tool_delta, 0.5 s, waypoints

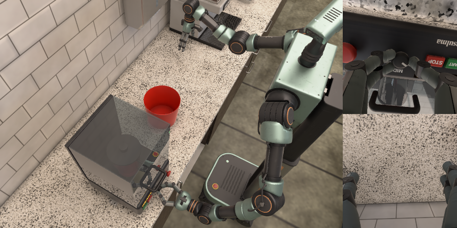R 131 1072 1238, 0 100 0, -49 0 -87, 126, tips 0 -75 146, 12 74 147, -12 74 147. L -1 1274 417, -87 6 49, -48 10 -87, 21, tips 0 22 146, 12 -15 147, -12 -16 146. Camera 1335, 3 83 56, 100 -3 0

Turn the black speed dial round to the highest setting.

R500500500500500500500 L500500500500500532480t500478491i500516493m500515495
